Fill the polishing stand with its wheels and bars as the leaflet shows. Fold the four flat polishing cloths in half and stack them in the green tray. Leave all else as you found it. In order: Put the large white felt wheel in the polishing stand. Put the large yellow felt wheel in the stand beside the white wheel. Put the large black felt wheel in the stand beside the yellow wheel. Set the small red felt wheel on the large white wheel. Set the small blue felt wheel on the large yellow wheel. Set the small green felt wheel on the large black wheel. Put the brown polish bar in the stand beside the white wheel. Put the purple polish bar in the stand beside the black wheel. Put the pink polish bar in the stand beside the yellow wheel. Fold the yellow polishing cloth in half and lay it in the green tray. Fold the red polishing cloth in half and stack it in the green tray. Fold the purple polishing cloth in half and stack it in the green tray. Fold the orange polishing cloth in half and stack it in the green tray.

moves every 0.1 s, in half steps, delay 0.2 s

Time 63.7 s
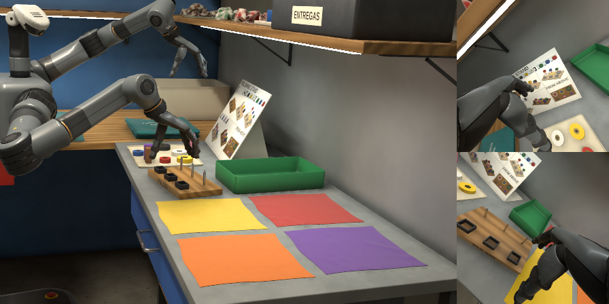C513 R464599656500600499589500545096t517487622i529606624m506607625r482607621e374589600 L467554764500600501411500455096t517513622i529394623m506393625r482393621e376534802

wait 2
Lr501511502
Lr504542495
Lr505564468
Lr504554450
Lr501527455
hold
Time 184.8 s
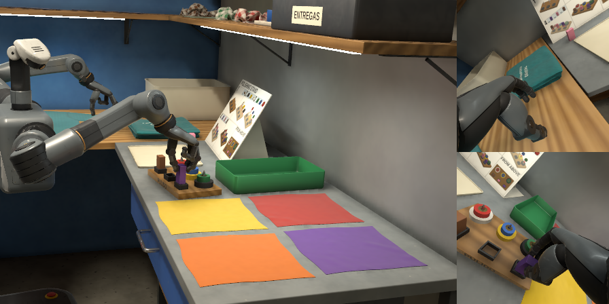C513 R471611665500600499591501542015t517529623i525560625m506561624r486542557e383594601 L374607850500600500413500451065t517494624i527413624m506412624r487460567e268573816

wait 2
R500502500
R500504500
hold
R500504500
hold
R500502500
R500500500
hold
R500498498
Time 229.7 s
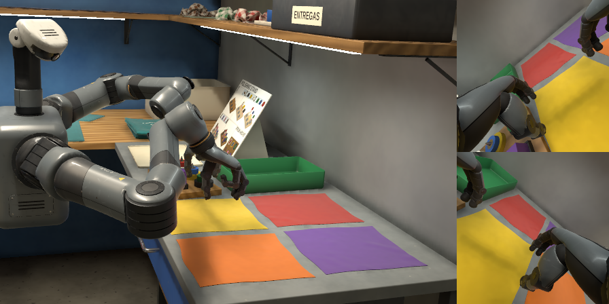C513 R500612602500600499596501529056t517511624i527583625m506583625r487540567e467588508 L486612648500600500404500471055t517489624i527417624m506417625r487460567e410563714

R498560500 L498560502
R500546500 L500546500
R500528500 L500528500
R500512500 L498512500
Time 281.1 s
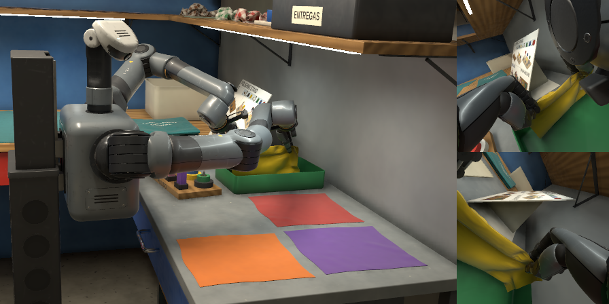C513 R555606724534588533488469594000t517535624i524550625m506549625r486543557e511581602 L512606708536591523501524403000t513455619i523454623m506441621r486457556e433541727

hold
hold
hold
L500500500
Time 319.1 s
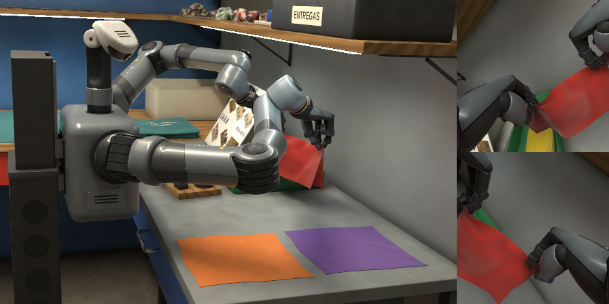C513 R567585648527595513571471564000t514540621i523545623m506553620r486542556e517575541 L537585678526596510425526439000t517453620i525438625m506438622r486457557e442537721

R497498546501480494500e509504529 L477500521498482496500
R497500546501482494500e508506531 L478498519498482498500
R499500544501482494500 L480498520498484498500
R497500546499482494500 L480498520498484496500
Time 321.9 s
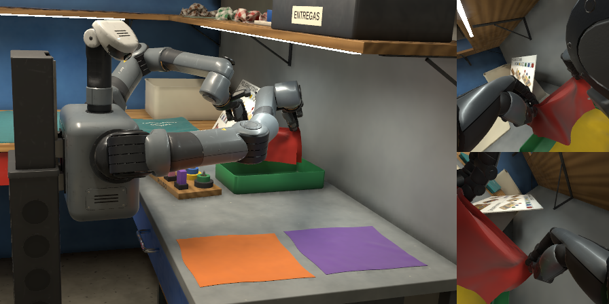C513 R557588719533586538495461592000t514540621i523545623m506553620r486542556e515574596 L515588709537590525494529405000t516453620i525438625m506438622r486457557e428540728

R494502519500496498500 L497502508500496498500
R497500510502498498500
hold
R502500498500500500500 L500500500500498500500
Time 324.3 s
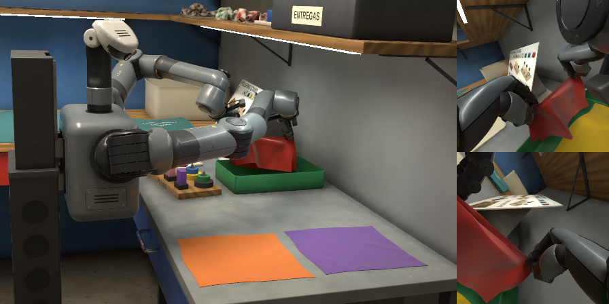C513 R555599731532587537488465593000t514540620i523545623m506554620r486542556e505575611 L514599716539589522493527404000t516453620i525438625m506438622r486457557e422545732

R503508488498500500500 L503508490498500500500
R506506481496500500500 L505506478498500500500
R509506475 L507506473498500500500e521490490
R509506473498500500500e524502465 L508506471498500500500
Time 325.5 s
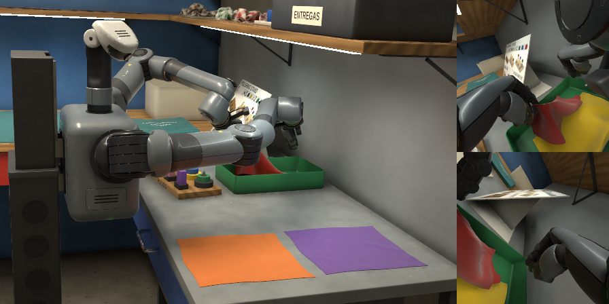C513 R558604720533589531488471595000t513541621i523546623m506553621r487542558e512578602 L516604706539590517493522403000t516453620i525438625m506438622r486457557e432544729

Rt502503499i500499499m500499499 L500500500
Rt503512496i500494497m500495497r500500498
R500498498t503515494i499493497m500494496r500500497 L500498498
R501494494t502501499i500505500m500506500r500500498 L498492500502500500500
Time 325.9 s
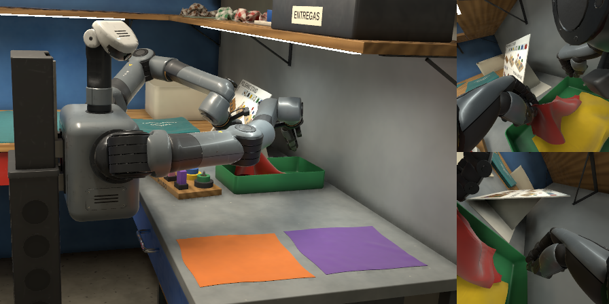C513 R558604720533589531488472595000t516540623i524551625m506553625r487540566e512578602 L517605706539590517493522403000t516453620i525438625m506438622r486457557e432544729

R503488488t501476503i502525503m500523503r500500501 L496482500
R504482480502502502500t499462501i503532501m500535502r500500503 L496474498504500498500
R505478474t500464501i503532499 L495470495506500499500
R506476470502502504500m500518499 L493468495506502501500
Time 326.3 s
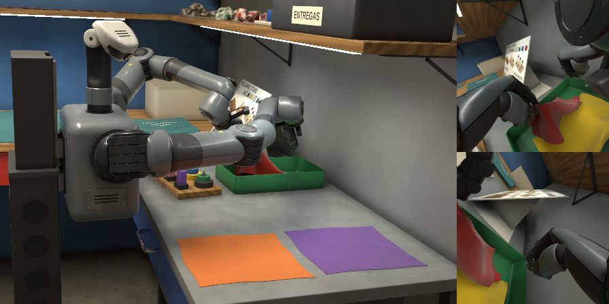C513 R558603719533589531488472595002t517540623i524557625m506559624r487540564e513577600 L516603706539590518493523403000t516453620i525438625m506438622r486457557e432544729

R504476466501504506500 L493466495506502501500
R503476462501504506500 L493464495506502501500
R505478460501502506500i500501500 L493464495506502501500
R505482458501502508500 L491464495506502503500
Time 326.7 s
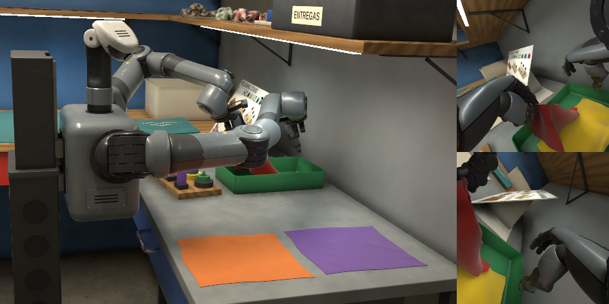C513 R559598713530590531491470595067t516505624i527589625m506589625r487540567e516576594 L515596705539589522492527404000t516453620i525438625m506438622r486457557e430542729

R505482456501504510500 L491464495506502503500
R506484450499504512500 L491462491506504503500
R504484446498504514500e509492455 L489462489506504503500
R503486440498506516500e510490451 L492460485505504505500
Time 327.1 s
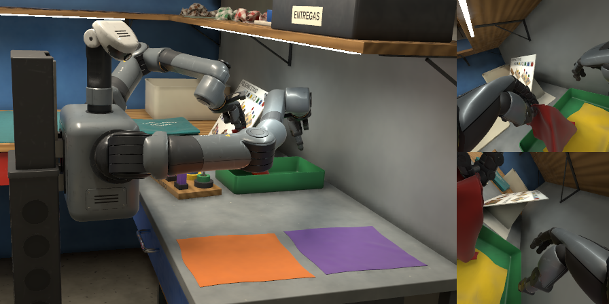C513 R560594704526591531495469595070t517503624i527590625m506590625r487541567e519576585 L513588704539589525490531405000t516453620i525438625m506438622r486457557e428539728

R504486436498506518500 L492458481505504505500
R504486434495506522500 L493458477505504505500
R504488432495506524500 L493460477503504504500
R502488430495506526500 L495460475503506504500
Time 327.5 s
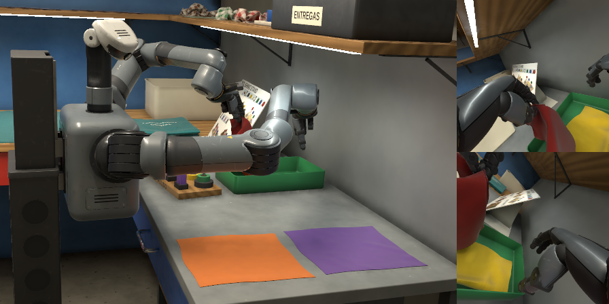C513 R561591691517594529503470595070t517503624i527590625m506590625r487541567e521575574 L511579701537589527486534407000t516453620i525438625m506438622r486457557e427536726

R500490430495504528500 L493464473505508507500e502482484
R500492430497504528500 L495468471505508507500e498474480
R500492432497506526500 L497474471503506506500e499472478
R498494433495506526500 L498478470503508504500e502476480
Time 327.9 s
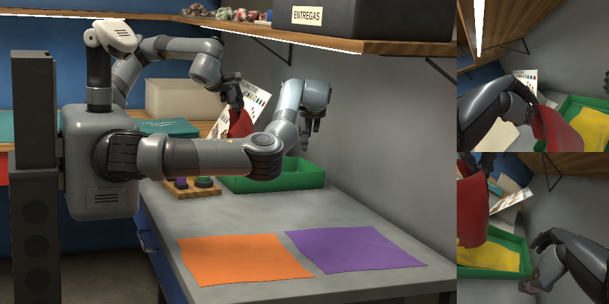C513 R561589676500597525512475596070t517503624i527590625m506590625r487541567e522575564 L510571696534589528481536409000t516453620i525438625m506438622r486457557e428533724

R498496435497506526500 L500482468503510504500e502476480
R496496433497506528500 L502486464503512506500e503474476
R494498429496508530500 L505486460503512506500e507478477
R494496429498508530500 L505486454503514506500
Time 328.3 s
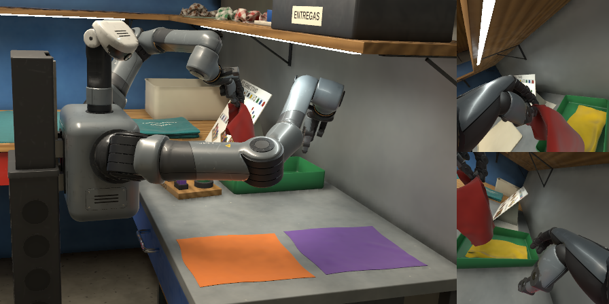C513 R560588661482596524521480596070t517503624i527590625m506590625r487541567e521576555 L510566689533590529474538411000t516452620i525438625m506438622r486457557e428527719

R494498431498506530500e487500456 L508488453503516506500
R490500434498506530500 L510490453503518506500
R489498442499506528500 L508492453501518506500
R486500452499504524500 L506494452501516508500
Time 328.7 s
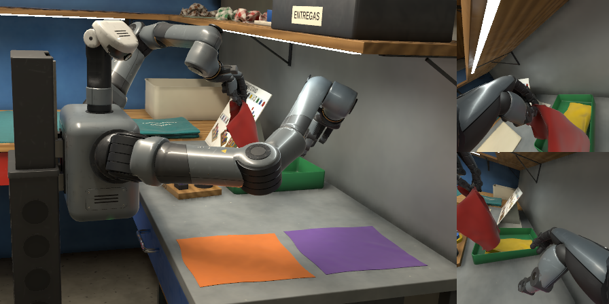C513 R559587646463590524530488595070t517503624i527590625m506590625r487541567e519577545 L511563680531591528462539416000t516452620i525438625m506438622r486457557e431523714

R483500460501504522500 L505496454503516508500
R481502470502502520500 L505500456503516506500
R481502476500502518500 L505500458502514504500
R480502480500502516500 L503500460501514506500
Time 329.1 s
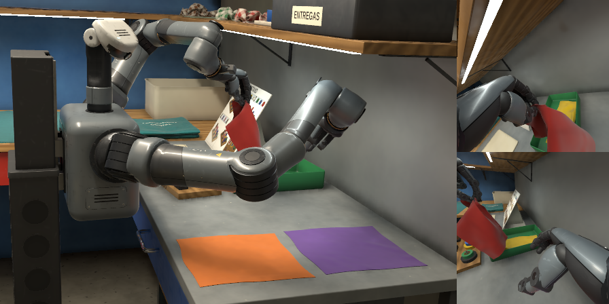C513 R555587635448581525536494593070t517503624i527590625m506590625r487541567e516578537 L513562669529592526450537422000t516452620i525438625m506438622r486457557e435521710

R480504482502502516500 L501500462501514506500
R482504482502502514500 L501500462501514506500
R482504484503500512500 L501500462501514506500
R484504486503500510500 L500502466502514504500
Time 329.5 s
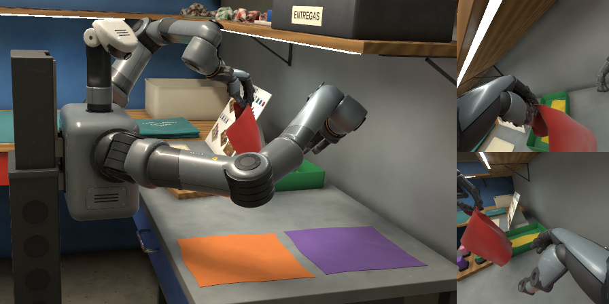C513 R550587630438574527538498593070t517503624i527590625m506590625r487541567e514579532 L513562660527593524440536428000t516452620i525438625m506438622r486457557e439520706

R487504488501502508500 L502502470502512504500
R489504493501502506500 L501500476502508502500
R492502497e495494489 L500500484502506502500
R496500498 Le495498493
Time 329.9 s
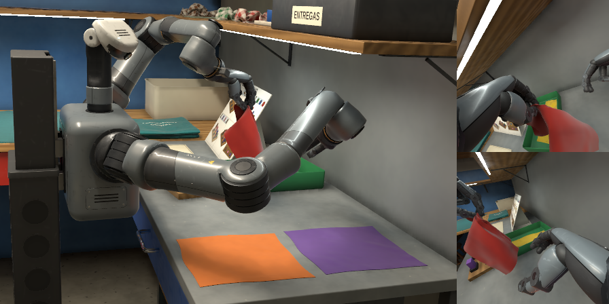C513 R547588627433568529539500592070t517503624i527590625m506590625r487541567e511581528 L514562653526594523432534435000t516452620i525438625m506438622r486457557e441519703

hold
hold
hold
hold
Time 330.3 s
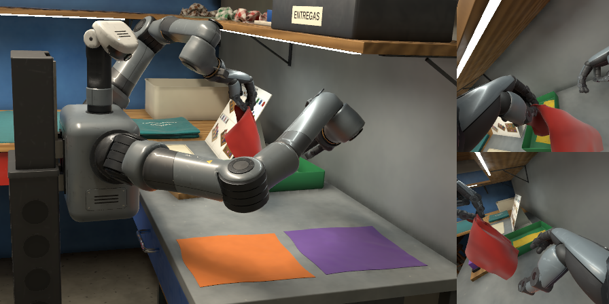C513 R546588626432567529539500592070t517503624i527590625m506590625r487541567e511580527 L514562650525594523430534437000t516452620i525438625m506438622r486457557e441518702

hold
hold
hold
hold
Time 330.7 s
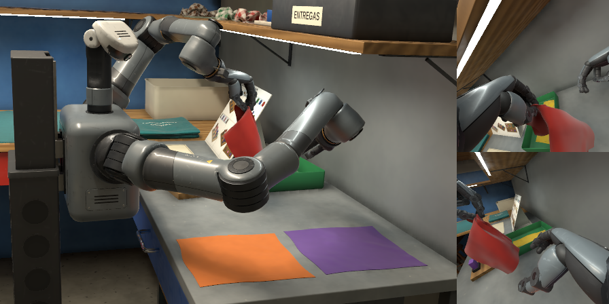C513 R546588626432567529539500592070t517503624i527590625m506590625r487541567e511580527 L514562651525594523430534437000t516452620i525438625m506438622r486457557e441518702

hold
hold
hold
hold
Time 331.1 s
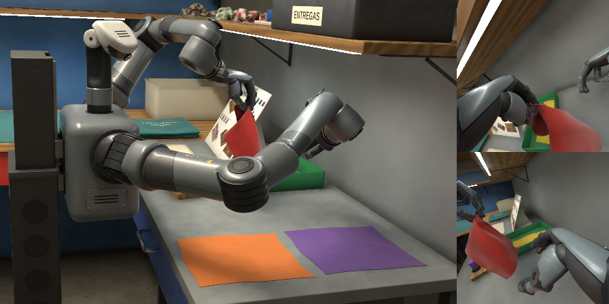C513 R546588626432567529539500592070t517503624i527590625m506590625r487541567e511580527 L514562651525594523430534437000t516452620i525438625m506438622r486457557e441518702

hold
hold
hold
hold
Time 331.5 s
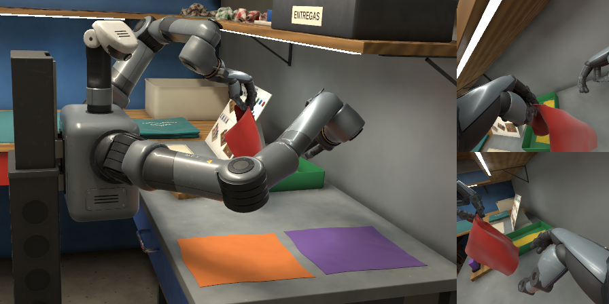C513 R546588626432567529539500592070t517503624i527590625m506590625r487541567e511580527 L514562651525594523430534437000t516452620i525438625m506438622r486457557e441518702

hold
hold
hold
hold
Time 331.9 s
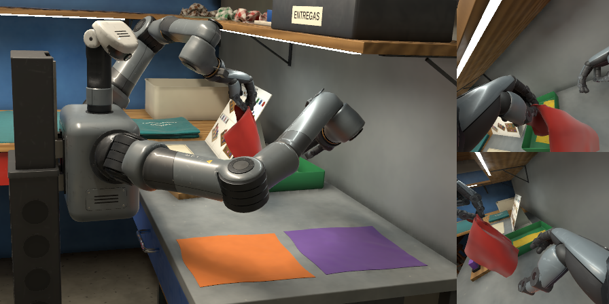C513 R546588626432567529539500592070t517503624i527590625m506590625r487541567e511580527 L514562651525594523430534437000t516452620i525438625m506438622r486457557e441518702

hold
hold
hold
hold
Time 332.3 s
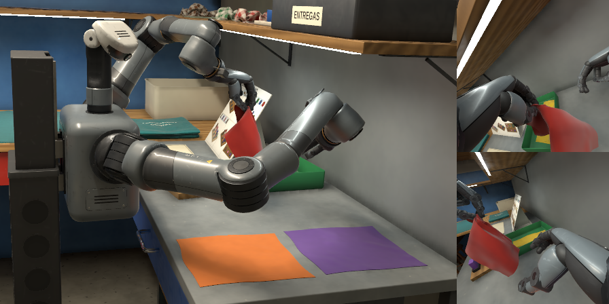C513 R546588626432567529539500592070t517503624i527590625m506590625r487541567e511580527 L514562651525594523430534437000t516452620i525438625m506438622r486457557e441518702

hold
hold
hold
hold
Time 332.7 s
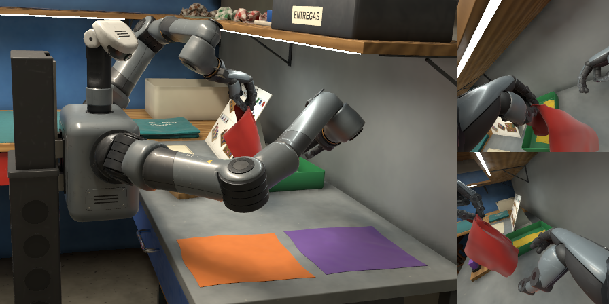C513 R546588626432567529539500592070t517503624i527590625m506590625r487541567e511580527 L514562651525594523430534437000t516452620i525438625m506438622r486457557e441518702

hold
hold
hold
hold
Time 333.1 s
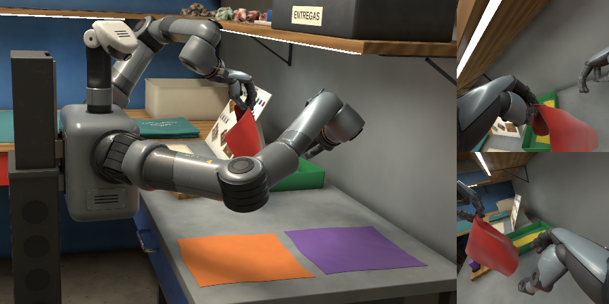C513 R546588626432567529539500592070t517503624i527590625m506590625r487541567e511580527 L514562651525594523430534437000t516452620i525438625m506438622r486457557e441518702

hold
hold
hold
hold
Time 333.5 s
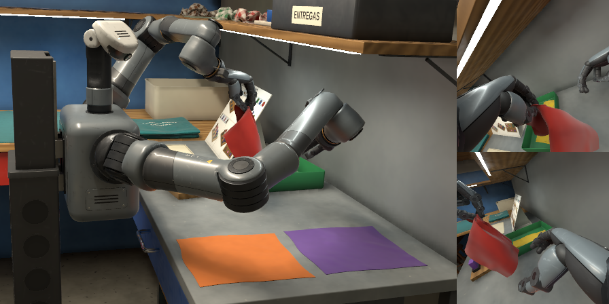C513 R546588626432567529539500592070t517503624i527590625m506590625r487541567e511580527 L514562651525594523430534437000t516452620i525438625m506438622r486457557e441518702

hold
hold
hold
hold
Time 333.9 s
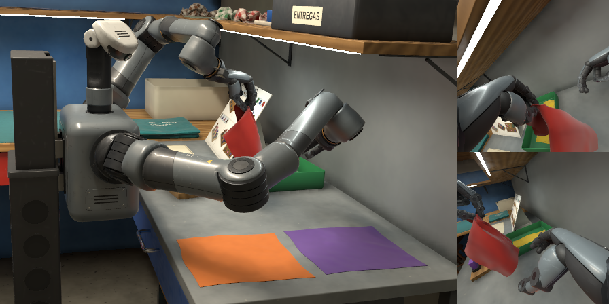C513 R546588626432567529539500592070t517503624i527590625m506590625r487541567e511580527 L514562651525594523430534437000t516452620i525438625m506438622r486457557e441518702

hold
hold
hold
hold
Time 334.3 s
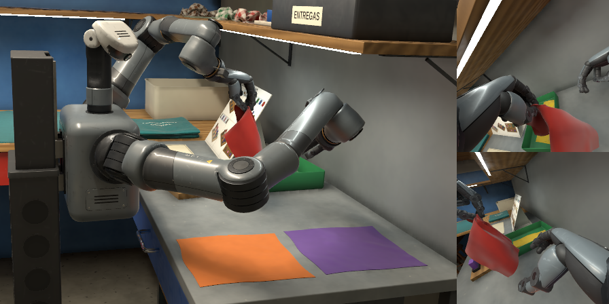C513 R546588626432567529539500592070t517503624i527590625m506590625r487541567e511580527 L514562651525594523430534437000t516452620i525438625m506438622r486457557e441518702

hold
hold
hold
hold
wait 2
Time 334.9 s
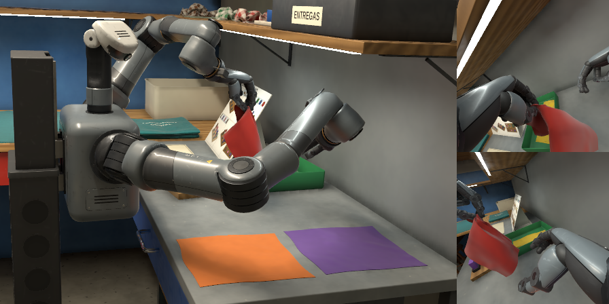C513 R546588626432567529539500592070t517503624i527590625m506590625r487541567e511580527 L514562651525594523430534437000t516452620i525438625m506438622r486457557e441518702

hold
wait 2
L498500500500504500500
L498500500500510500500
L500500500500516500500
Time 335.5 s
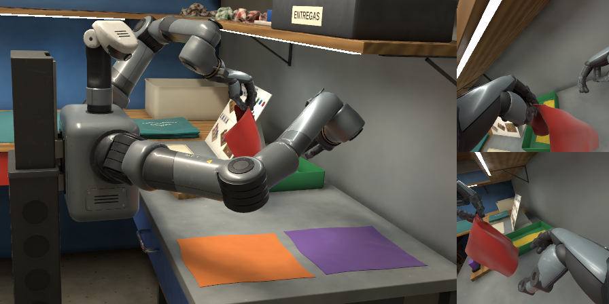C513 R546588626432567529539500592070t517503624i527590625m506590625r487541567e511580527 L514562651525594523430534437000t516452620i525438625m506438622r486457557e441518702

L500500502500520500500
L498500502500520500500
L498498502500520500500
L498498500500522500500
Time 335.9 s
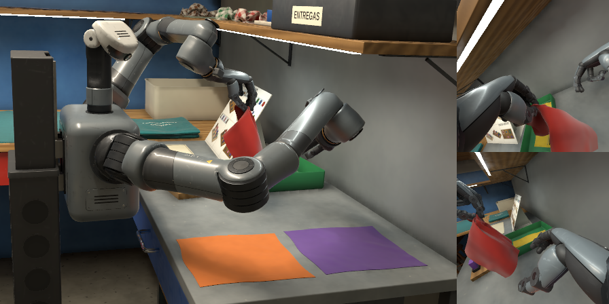C513 R546588626432567529539500592070t517503624i527590625m506590625r487541567e511580527 L514562650528594520424534445000t516452620i525438625m506438622r486457557e439520706

L500500500500522500500
L500500502498520500500
L500500502498520500500
L498500500500522500500
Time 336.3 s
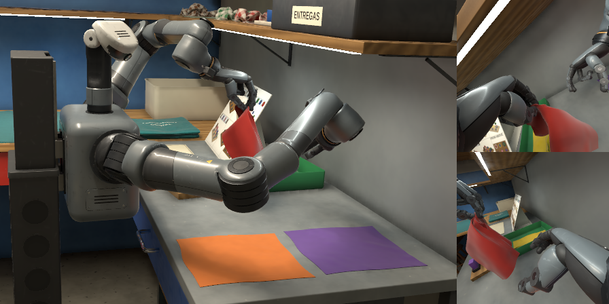C513 R546588626432567529539500592070t517503624i527590625m506590625r487541567e511580527 L514562650530594516416534458000t516452620i525438625m506438622r486457557e436523711

L498500500500522500500
L500498502500522500500
L500498502500520500500
L500500500500518498500
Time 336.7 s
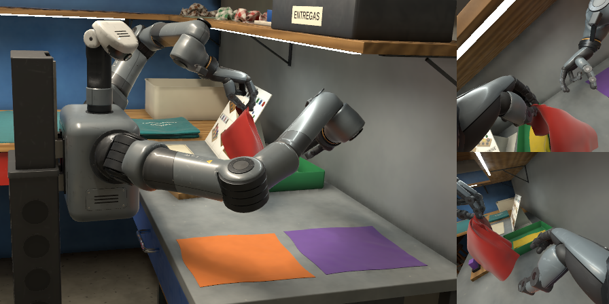C513 R546588626432567529539500592070t517503624i527590625m506590625r487541567e511580527 L514562650532594510410534472000t517452620i525438625m506438622r486457557e432526717

L500500500498518498500
L500498502498514500500
L498500502500508502500
L498500500500504500500
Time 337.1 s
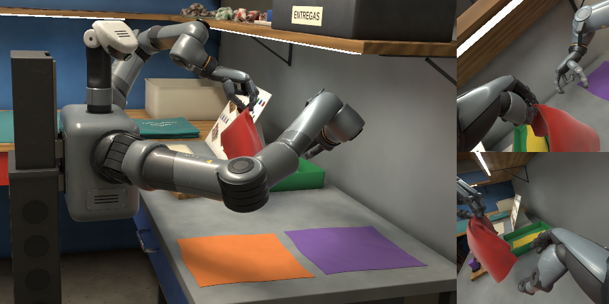C513 R546588626432567529539500592070t517503624i527590625m506590625r487541567e511580527 L514562650534594505407535485000t517452620i525438625m506438622r486457557e428530721

L500500498
hold
hold
hold
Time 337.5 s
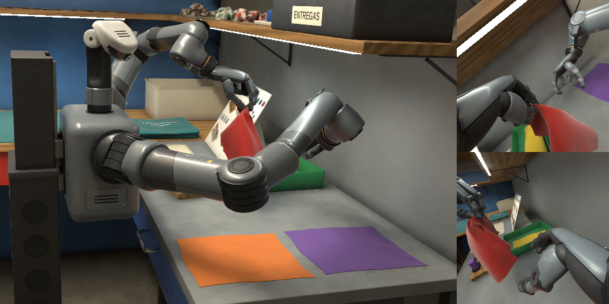C513 R546588626432567529539500592070t517503624i527590625m506590625r487541567e511580527 L514562650534594504407535489000t517452620i525438625m506438622r486457557e427531722

hold
hold
hold
hold
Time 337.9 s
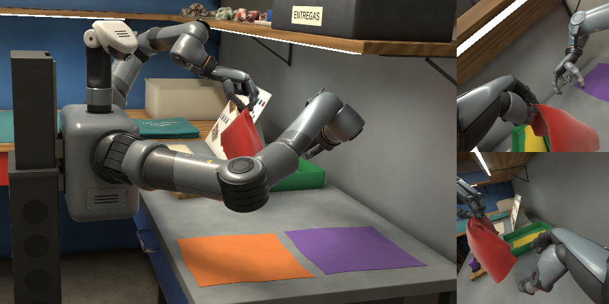C513 R546588626432567529539500592070t517503624i527590625m506590625r487541567e511580527 L514562650534594504407535488000t517452620i525438625m506438622r486457557e427531722

hold
R496502502500496502500t500503500i500496500m500497500 L498500498500502500500
R493502505500490502500t500504500i499494500m500495500 L498500498500504500500
R489502507500486500500t500504500m500495500 L497500496500506500500
R487502509500482500500t500504500 L497500496500508500500
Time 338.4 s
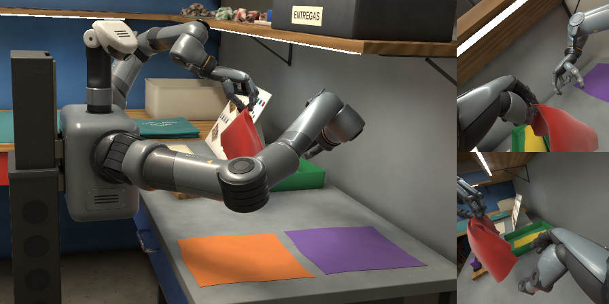C513 R545588626431567528537500593067t517505624i527588625m506588625r487541567e511580527 L514562650534594503407535489000t517452620i525438625m506438622r486457557e427531722

R487502509500480500500i500498500 L495500493500510500500
R487502510500480500500t501512500i500494500m500494499r500500498 L495500493500510500500
R485502510500480502500t500499500i500499500m500499500r500499500 L495498491500510500500e492498501
R485504508500478502500t500499500i500501500 L495498491500510500500
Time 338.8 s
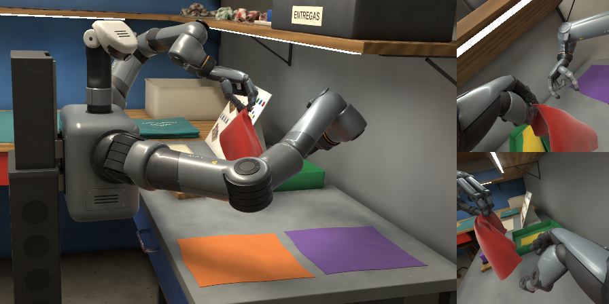C513 R543589627428567520526500596059t517508624i527584625m506584625r487541567e514581532 L513562649535594502406535494000t517452620i525438625m506438622r486457557e427532723

R485504508500478502500r500500501 L495500491500510500500
R485502510500478502500 L495500493500510502500
R485502510500478500500 L495500493500510502500
R485502510500480500500 L495500493500510500500
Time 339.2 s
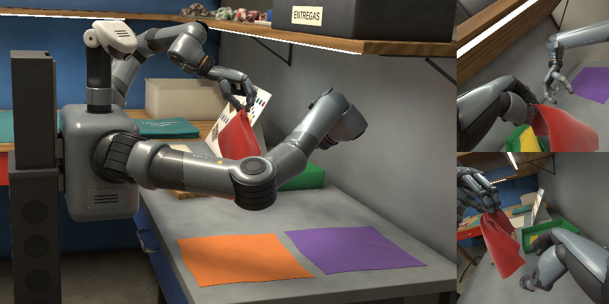C513 R539590629425565506509500600057t517510624i527583625m506583625r487540567e516583538 L512562647534594499406534502000t517452620i525438625m506438622r486457557e425532724

R485502508500480500500 L495500491500510500500
R483504508500478502500 L495498491500510500500
R483504510500478502500 L495498491500510500500
R485502510500478500500 L495500493500510500500
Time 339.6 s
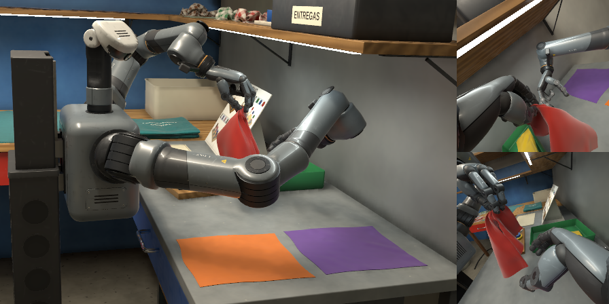C513 R536590631424565494493500600057t517510624i527583625m506583625r487540567e519583545 L511562645534594497406534509000t517452620i525438625m506438622r486457557e425533725

R485502510500480500500 L495500493500508500500
R483504510500480502500 L495500491500508500500
R485502508500480502500 L495500491500510500500
R487502507500482500500 L497500494500508500500
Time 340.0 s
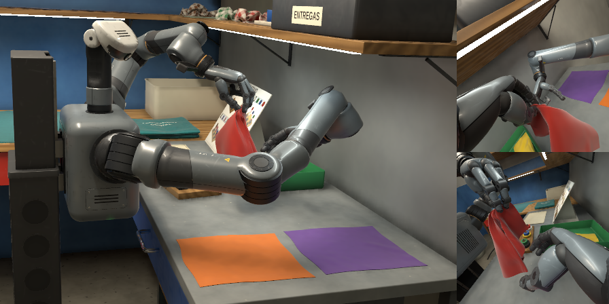C513 R532591632426565482477500597057t517510624i527583625m506583625r487540567e520584552 L510562643533594495407534516000t517452620i525438625m506438622r486457557e424534726

R489502507500486500500 L497500496500506500500
R491502505500490500500 L497500496500504500500
hold
hold
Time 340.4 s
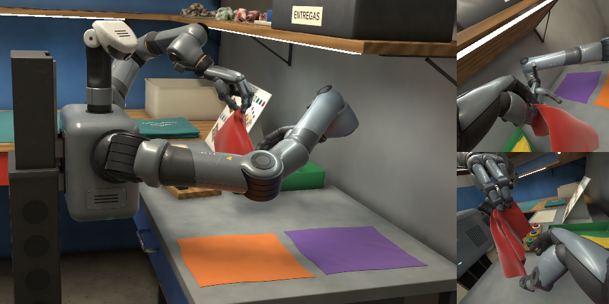C513 R530591634428564473465500594057t517510624i527583625m506583625r487540567e521584558 L509562642533594493408534521000t517452620i525438625m506438622r486457557e424535726

hold
hold
hold
hold
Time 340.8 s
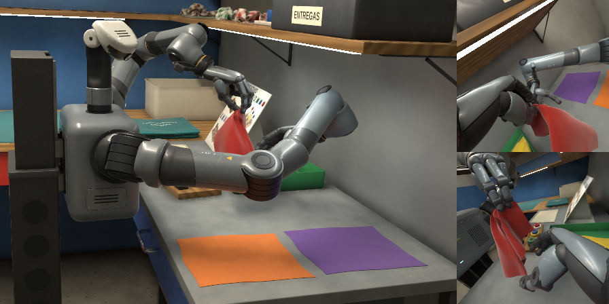C513 R529591634428564472464500593057t517510624i527583625m506583625r487540567e521584558 L509562642533594493408534521000t517452620i525438625m506438622r486457557e424535726

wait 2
R500504500t500504500i500495500m500495500
R500508498t500510500i499490500m500490500
R498514498t500512500i499489500m500489500e499504494
R498520498t500503500i500499500m500499500e499502492
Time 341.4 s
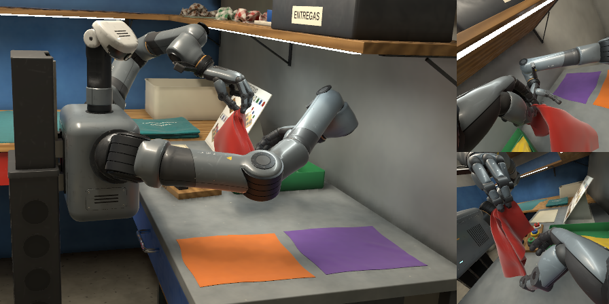C513 R530592634428564472464500593056t517510624i527582625m506583625r487540567e521584558 L509562642533594493408534521000t517452620i525438625m506438622r486457557e424535726

R500522496t501513498i500494499m500494498r500500498
R500520496t500502500i500498500m500498500r500500501
R495520495t500506499i500496500m500495499r500500499
R491518495t501516496i499490498m500491498r500500498
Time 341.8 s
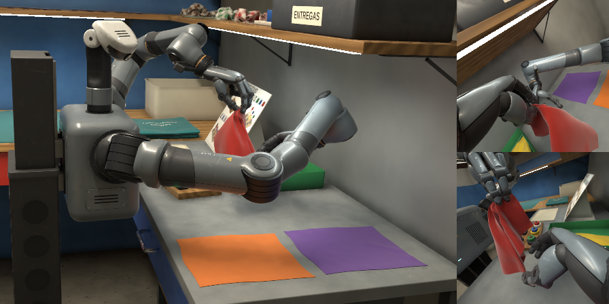C513 R529596633428564472464500593038t517520624i526575625m506575624r487540566e521585557 L509562642533594493408534521000t517452620i525438625m506438622r486457557e424535726

R487514494t500499500i500500501m500500501r500500501
R485512494i500502500m500502501r500500501
R483510492
R483508492502502500500i500502500
